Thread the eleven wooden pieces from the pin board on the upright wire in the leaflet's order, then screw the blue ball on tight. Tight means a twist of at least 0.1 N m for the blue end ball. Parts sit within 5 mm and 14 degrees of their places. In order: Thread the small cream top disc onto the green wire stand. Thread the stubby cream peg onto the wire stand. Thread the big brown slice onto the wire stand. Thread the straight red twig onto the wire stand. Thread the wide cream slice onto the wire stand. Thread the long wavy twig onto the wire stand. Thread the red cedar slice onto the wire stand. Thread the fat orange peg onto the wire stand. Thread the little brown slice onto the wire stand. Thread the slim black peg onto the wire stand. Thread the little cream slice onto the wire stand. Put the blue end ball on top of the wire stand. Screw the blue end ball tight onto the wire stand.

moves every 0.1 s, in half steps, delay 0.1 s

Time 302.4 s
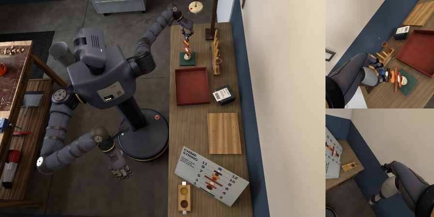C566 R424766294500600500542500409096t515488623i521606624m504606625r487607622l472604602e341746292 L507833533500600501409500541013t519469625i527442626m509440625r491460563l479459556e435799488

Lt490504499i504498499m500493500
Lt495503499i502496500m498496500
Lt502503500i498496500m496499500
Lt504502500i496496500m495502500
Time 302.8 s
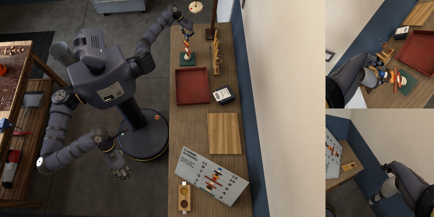C566 R423766294500600500542500409096t515488623i521606624m504606625r487607622l472604602e341746292 L507833532500600501409500541022t511473624i530439625m507434625r491460563l479459556e435799488

Lt501500500i500499500m500501500
Li499498500m502499500
Lt502500500i497496500m502497500r500500502l500501502
Ll500502503
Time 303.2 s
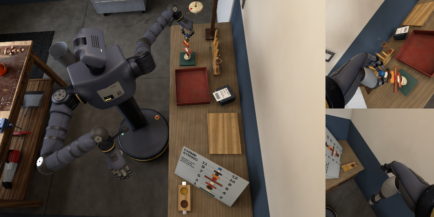C566 R423766294500600500542500409096t515488623i521606624m504606625r487607622l472604602e341746292 L507833532500600501409500541024t513474624i527435625m507434625r491460563l479460557e435799488

Lt502502500i497495500m500497500r500500502l500501503
Lr499500502
L500496500t500505500i499494500m500495500
L500480500t500507500i500494500m500493500
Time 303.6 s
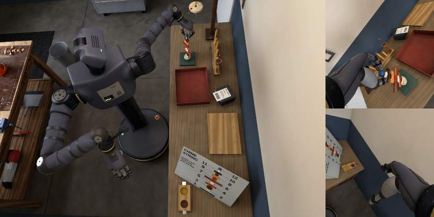C566 R423766294500600500542500409096t515488623i521606624m504606625r487607622l472604602e341746292 L507833532500600501409500541032t515476624i524430625m507430625r490460566l479461560e434799488

L500462500e511498505
L500450498e518502502
L508448492
L524454475500494502500
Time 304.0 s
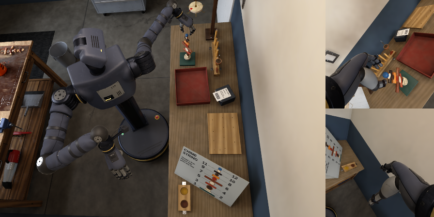C566 R423766294500600500542500409096t515488623i521606624m504606625r487607622l472604602e341746292 L507823532500600501409500541042t515482624i524425625m507424625r490460566l479461560e437798489

L543464457497488503500
L560476438497484505500
L573484427499482506500
L576486421499482506500e540522487
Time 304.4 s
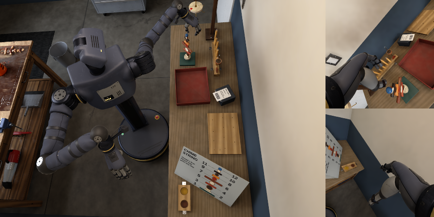C566 R423766294500600500542500409096t515488623i521606624m504606625r487607622l472604602e341746292 L519817519496600499405497530042t515482624i524425625m507424625r490460566l479461560e441800488

L574486421497480503500
L572486421497480503500
L568488420499480506500
L564488414499480506500
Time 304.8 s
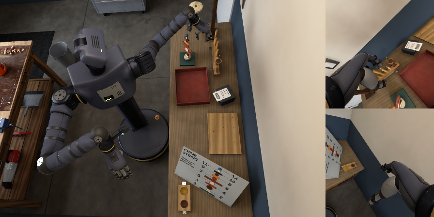C566 R423766294500600500542500409096t515488623i521606624m504606625r487607622l472604602e341746292 L535814501492600497401493516042t515482624i524425625m507424625r490460566l479461560e451803486

L557492409497480503500e539504491
L546496402497480503500
L536498400497480503500
L528500398497480503500
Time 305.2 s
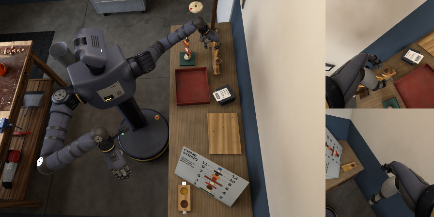C566 R424766294500600500542500409096t515488623i521606624m504606625r487607622l472604602e341746292 L546813479490599494401490500042t515482624i524425625m507424625r490460566l479461560e460805483

L523502396497480505500
L519504394497480505500
L517506393499482506500
L515506395499482506500
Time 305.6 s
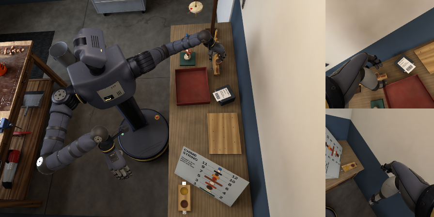C566 R423766294500600500542500409096t515488623i521606624m504606625r487607622l472604602e341746292 L550814456487599491402486486042t515482624i524425625m507424625r490460566l479461560e470807477

L515504395497480505500e554500474
L515504395497480505500e558486483
L515504395497482503500e563464496
L517504395497482503500e570450500
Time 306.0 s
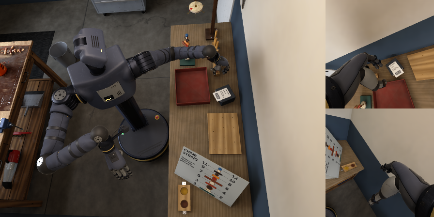C566 R423766294500600500542500409096t515488623i521606624m504606625r487607622l472604602e341746292 L554815432485598488406482472042t515482624i524425625m507424625r490460566l479461560e483804474

L517506395497480505500e578442492
L515506393497480505500e584442477
L515506393497480505500e586436467
L515506393497480505500e583438454
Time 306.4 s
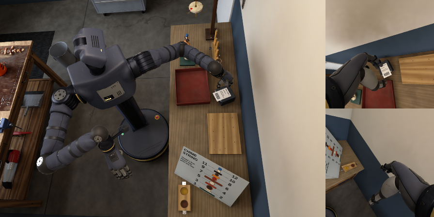C566 R423766294500600500542500409096t515488623i521606624m504606625r487607622l472604602e341746292 L557817408483597484412478458042t515482624i524425625m507424625r490460566l479461560e501790469

L515504395497482505500e573456437
L512502404497482505500e561464432
L513502411495484503500
L511502418495486503500
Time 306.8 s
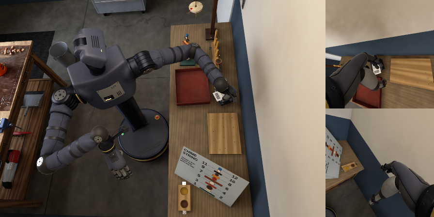C566 R424766293500600500542500409096t515488623i521606624m504606625r487607622l472604602e341745292 L560818386482597481419475447042t515482624i524425625m507424625r490460566l479461560e516780455

L509502426497486503500e534480436
L509504428497486503500e521510427
L505506419495486503500
L496510403497484505500e507536395
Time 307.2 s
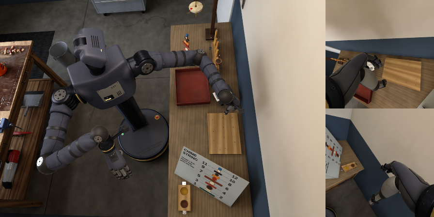C566 R424766294500600500542500409096t515488623i521606624m504606625r487607622l472604602e341746292 L562819370482596477427472438042t515482624i524425625m507424625r490460566l479461560e521781438

L489514392497480505500e502526387
L481514391497480503500
L469516396497480503500
L460518400497480503500
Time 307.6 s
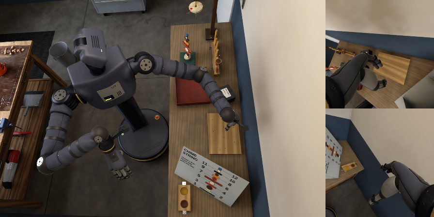C566 R424766293500600500542500409096t515488623i521606624m504606625r487607622l472604602e341745292 L558822346482595473438468428042t515482624i524425625m507424625r490460566l479461560e520787413

L457520405497480503500
L452522408497482503500
L450522408497482505500
L452522406497480505500
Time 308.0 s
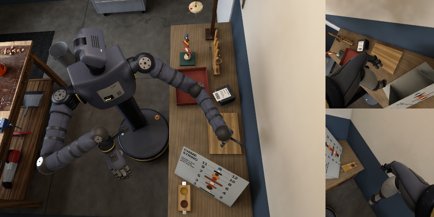C566 R423766294500600500542500409096t515488623i521606624m504606625r487607622l472604602e341746292 L547827324483593469451464421042t515482624i524425625m507424625r490460566l479461560e512790391

L456524416499482504500
L461528429499484504500
L473528450498488501500
L486526474
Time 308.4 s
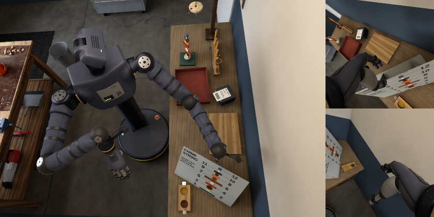C566 R423766293500600500542500409096t515488623i521606624m504606625r487607622l472604602e341746292 L539833308484593466462463416042t515482624i524425625m507424625r490460566l479461560e504788376

L494520490
L499512498
L500508500
hold
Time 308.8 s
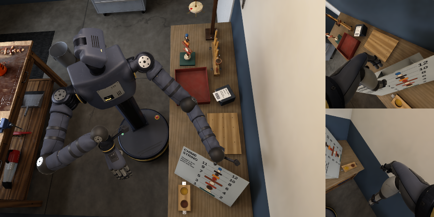C566 R424766294500600500542500409096t515488623i521606624m504606625r487607622l472604602e341746292 L539836307484593466462462416042t515482624i524425625m507424625r490460566l479461560e502788374

hold
hold
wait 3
L500500502
hold
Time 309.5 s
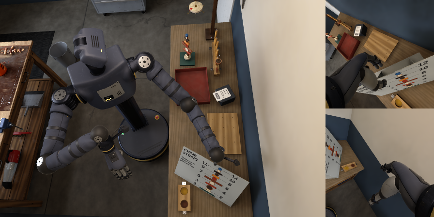C566 R423766294500600500542500409096t515488623i521606624m504606625r487607622l472604602e341746292 L539836307484593466462462416042t515482624i524425625m507424625r490460566l479461560e502788375

hold
L500500498t500499500
L498516491500498500500t500495500i500504500m500504500
L494534482
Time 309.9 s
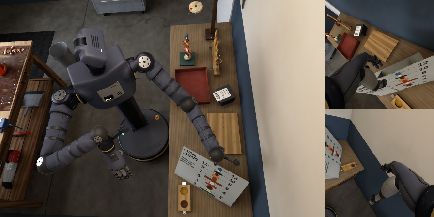C566 R423766294500600500542500409096t515488623i521606624m504606625r487607622l472604602e341746292 L538838306484593466462462415040t515480624i524426625m507425625r490460566l479461560e502788374

L491544477t500496500i500504500m500504500
L489544477500498500500i499500500m500501500
L488538481t501487497i499505499m499506498r500499498l500500498
L489532485t500497500i500501500m500502500r500500499l500500499
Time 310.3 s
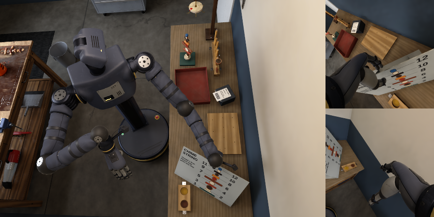C566 R423766293500600500542500409096t515488623i521606624m504606625r487607622l472604602e341746292 L536847301484593466463462415029t515474624i523430625m506430624r490460566l479461559e497786367

L494518492t501487497i499507499m500507498r500500498l500500498
Lt500502501i500499501m500500501r500500501l500500501
Lt500507501m500498501
Lt499504502i501501501m500501502
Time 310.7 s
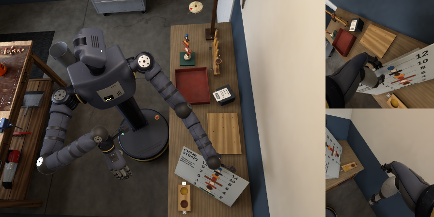C566 R423766294500600500542500409096t515488623i521606624m504606625r487607622l472604602e341746292 L535850300485593465463462415024t515471623i523432625m506432625r490460566l478461559e495786366

Lt500499501i500504500m500504501
L500500500i500505500m500505500
Lt500495500i500505500m500506500
Li500505500m500505500
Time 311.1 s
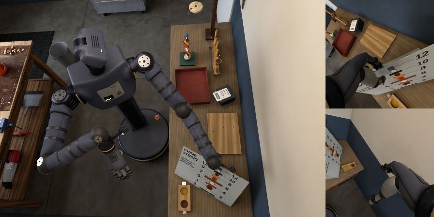C566 R423766294500600500542500409096t515488623i521606624m504606625r487607622l472604602e341746292 L535850300485593465463462415017t515469624i524437625m506438625r490460566l478461560e495786366

Lt500496500i500505500m500505500
Lt500496500i500505500m500506500
Lt500496500i500505500m500506500
Lt500496500i500506500m500503500
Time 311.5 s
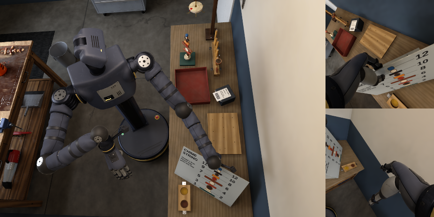C566 R423766294500600500542500409096t515488623i521606624m504606625r487607622l472604602e341746292 L535850301485593465463462415005t515464624i524443626m506444626r490460566l478461560e495786366

Lt500496500i500506500m500500499
Lt500496500
Lt500499500i500502499m500502499
Lt501488496i498507497m499509497r500500499l501500499
Lt503476489i496513494m499514494r500500497l501500497
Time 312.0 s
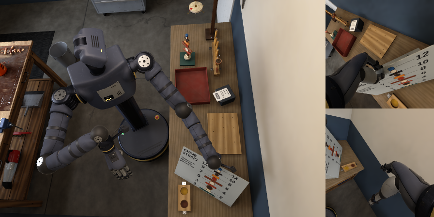C566 R423766294500600500542500409096t515488623i521606624m504606625r487607622l472604602e341746292 L535850301485593465463462415000t515461625i524447626m506445625r490460566l478461559e495786366

Lt504468483i495517492m499516491
Lr500500497l501500497
Li495517492m499517491r500500497
Lt505469484l500500498
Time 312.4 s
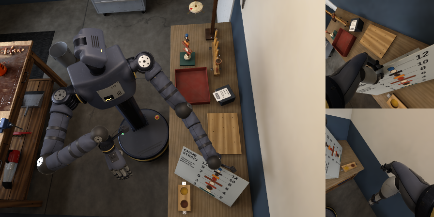C566 R424766294500600500542500409096t515488623i521606624m504606625r487607622l472604602e341746292 L535850300485593465463462415000t515460624i526449625m503446625r490460562l479461556e495786366

L498498500r500500497l500500498
hold
Li495517492m497516491r500499497l500499498
hold
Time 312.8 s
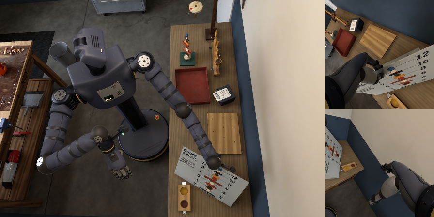C566 R423766294500600500542500409096t515488623i521606624m504606625r487607622l472604602e341746292 L535850300485593466463462415000t515459624i524449625m508447625r490460559l479460554e495786366

hold
L494492490r500499499l500499498
L488486481
L484482474
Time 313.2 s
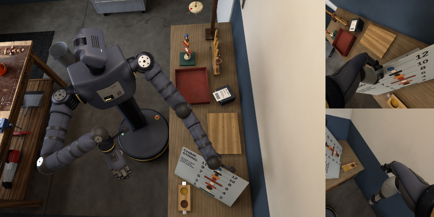C566 R424766294500600500542500409096t515488623i521606624m504606625r487607622l472604602e341746292 L534849299485593465463462415000t515459624i523449625m506446625r490459557l478459551e494784363

L481478469r500499499
L483470469
L485462476
L493456488
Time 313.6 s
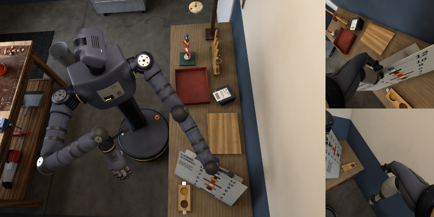C566 R423766293500600500542500409096t515488623i521606624m504606625r487607622l472604602e341746292 L531844292485593466463462415000t515460624i523449625m506447625r490458556l478459551e490776356

L498454500
L501460502
L501472502
hold
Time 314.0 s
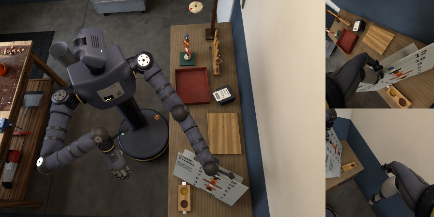C566 R424766294500600500542500409096t515488623i521606624m504606625r487607622l472604602e341746292 L530835291485593466463462415000t515460624i523449625m506447625r490458556l478459551e492776358

L498494500
hold
hold
hold
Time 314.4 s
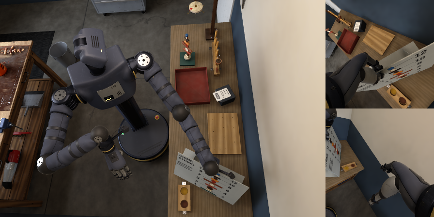C566 R423766293500600500542500409096t515488623i521606624m504606625r487607622l472604602e341746292 L530834291485593466463462415000t515460624i523449625m506447625r490458556l478459551e492776358

hold
L501500502
hold
hold
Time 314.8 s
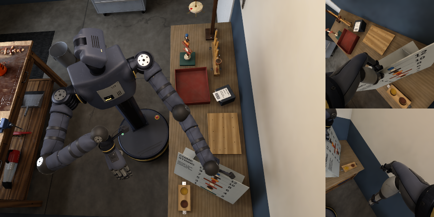C566 R424766294500600500542500409096t515488623i521606624m504606625r487607622l472604602e341746292 L530834292485593466463462415000t515460624i523449625m506447625r490458556l478459551e492776358

hold
L496498507500506500500
L490498516500510500500e523534532
L483498527498516500500
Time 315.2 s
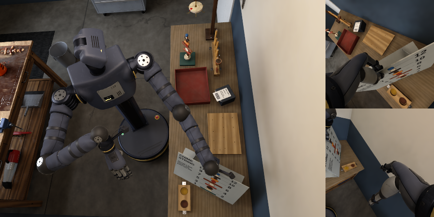C566 R423766293500600500542500409096t515488623i521606624m504606625r487607622l472604602e341746292 L530834293484593466461463416000t515460624i523449625m506447625r490458556l478459551e494780361

L479498536498524501500
L475498543500530502500
L470496546500532500500
L468496548500532500500
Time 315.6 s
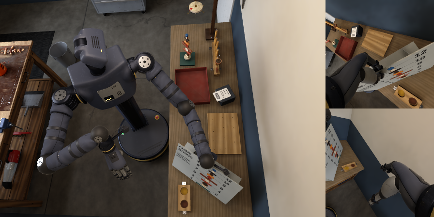C566 R424766294500600500542500409096t515488623i521606624m504606625r487607622l472604602e341746292 L525834301478593469446462425000t515460624i523449625m506447625r490458556l478459551e500792375

L468498548500532502500
L469498546500534502500
L470496546500534502500e526510555
L470496546500532500500e536494558
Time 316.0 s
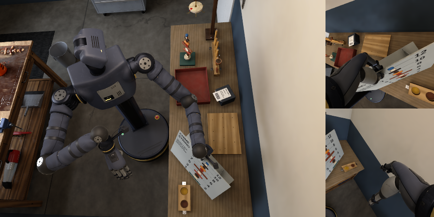C566 R423766293500600500542500409096t515488623i521606624m504606625r487607622l472604602e341746292 L517834312471593476428462441000t515460624i523449625m506447625r490458556l478459551e505798388

L470498546500532500500e542482557
L468498548501532502500e542474555
L469498546501534502500e539468552
L470498546500534502500e533470551
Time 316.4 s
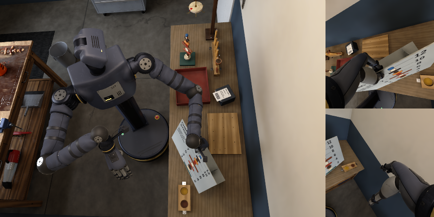C566 R424766294500600500542500409096t515488623i521606624m504606625r487607622l472604602e341746292 L510834323466593484416463461000t515460624i523449625m506447625r490458556l478459551e514793401

L470496546500532502500e525478549
L470496546500532502500
L470498546500532502500
L471498543500530500500
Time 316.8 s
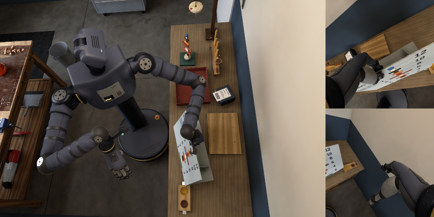C566 R424766294500600500542500409096t515488623i521606624m504606625r487607622l472604602e341746292 L504834333463593493409462483000t515460624i523449626m506447625r490458556l478459551e519789412

L472500539500528500500
L480504530500524502500t506468484m499514492r499499500
L487510522501518502500
L491520512502510500500
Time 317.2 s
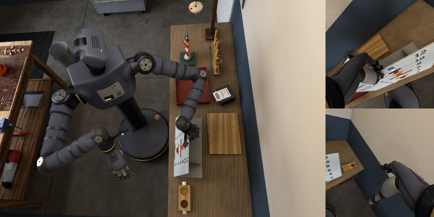C566 R423766294500600500542500409096t515488623i521606624m504606625r487607622l472604602e341746292 L499835341462593500407462502000t515460624i523449625m506447625r490457556l478459551e520788418

L494530509
L499536504
L504536501
L515530497
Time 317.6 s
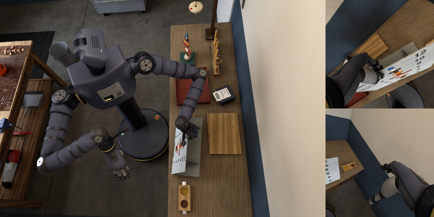C566 R424766293500600500542500409096t515488623i521606624m504606625r487607622l472604602e341746292 L498842343462593502408462504000t515460624i523449626m506447625r489457556l478459551e519790420

L525522498
L531520497
L531520497
L527518498
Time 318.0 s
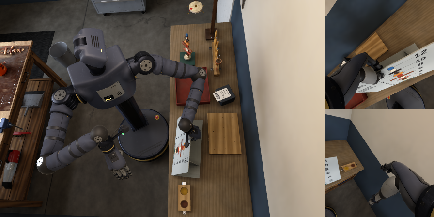C566 R423766294500600500542500409096t515488623i521606624m504606625r487607622l472604602e341746292 L504847342462593502408462504000t515460624i523449625m506447625r489457556l478459551e519790421

L521516499
L510510500
hold
hold
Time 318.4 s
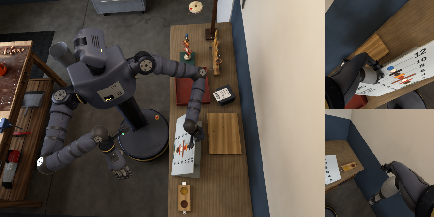C566 R424766294500600500542500409096t515488623i521606624m504606625r487607622l472604602e341746292 L508850342462592502408462504000t515460624i523448626m506447625r489457556l478459551e519790421

L500498500i495518491
L500498500
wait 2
L498500500t504472487i494515493m500512494
Lt502488496i497506498m500505498
L498500500t500501500i500499500m499500500
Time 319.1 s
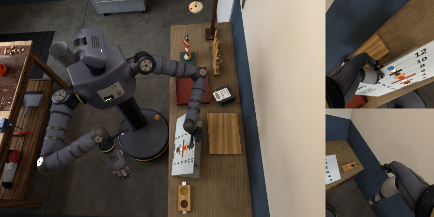C566 R424766294500600500542500409096t515488623i521606624m504606625r487607622l472604602e341746292 L508850342462592502408462504000t516460624i526449626m508447626r489457556l478459551e519790421

L498500500t499502500i500498500m498499500
Lt500503499i500497499m499497499
Lt500503499i500497499m499496499
Lt500510500i500486500m500490499r500502503l500500502
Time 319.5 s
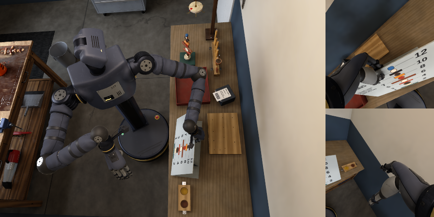C566 R424766294500600500542500409096t515488623i521606624m504606625r487607622l472604602e341746292 L508850341462593502408462504003t516463624i526445625m506444625r489457556l478459551e519790421

Lt499517501i501481500m500483500r500502504l500501503
Li499484500m501485500r500502507l501502506
Li498492500l501501503
Lr500500504
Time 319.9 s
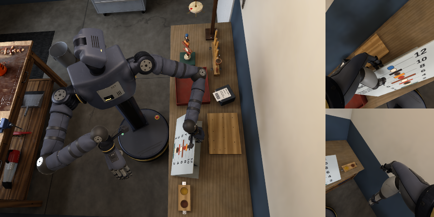C566 R423766294500600500542500409096t515488623i521606624m504606625r487607622l472604602e341746292 L507850341462593502408462504037t515479625i525427625m506427625r490460562l478460556e519790421

Ll500500502
Lr500500502
hold
Ll501500502
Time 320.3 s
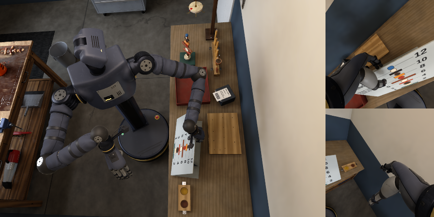C566 R423766294500600500542500409096t515488623i521606624m504606625r487607622l472604602e341746292 L508850342462593502408462504040t515480625i524425625m506425625r490460566l478460558e519790421

L506488499
L515472499
L521456497
L523446497
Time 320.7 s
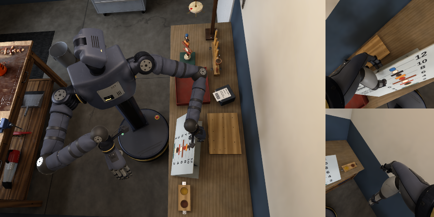C566 R423766294500600500542500409096t515488623i521606624m504606625r487607622l472604602e341746292 L510844341462593502408462504040t515480625i524425625m506425625r490460566l479460559e520788421

L518434500
L511422505
L512424519500498490500
L520434538499496477500
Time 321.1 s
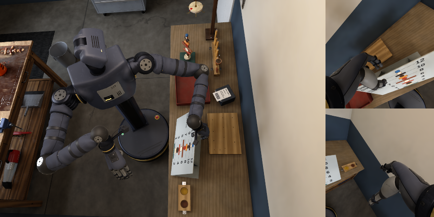C566 R424766293500600500542500409096t515488623i521606624m504606625r487607622l472604602e341746292 L514828343465594501406465504040t515480625i524425625m506425625r490460566l479460559e523782423

L523446542498496473500
L521458540499498477500
L516472528502498484500
L510484517500498490500
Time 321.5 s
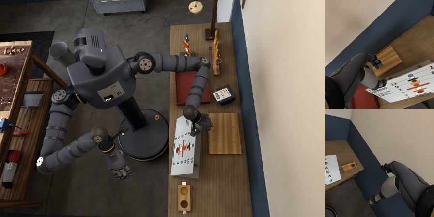C566 R423766294500600500542500409096t515488623i521606624m504606625r487607622l472604602e341746292 L519819351482598500402482502040t515480625i524425625m506425625r490460566l479460559e525776429

L506492510499498494500
L503494505501500496500
hold
L500498502
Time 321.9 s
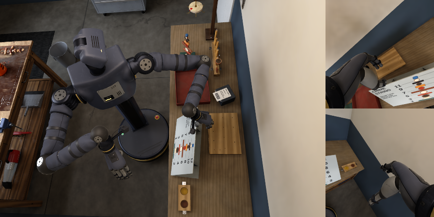C566 R423766294500600500542500409096t515488623i521606624m504606625r487607622l472604602e341746292 L521817352485599500401485501040t515480625i524425625m506425625r490460566l479460559e525774430

hold
hold
hold
hold
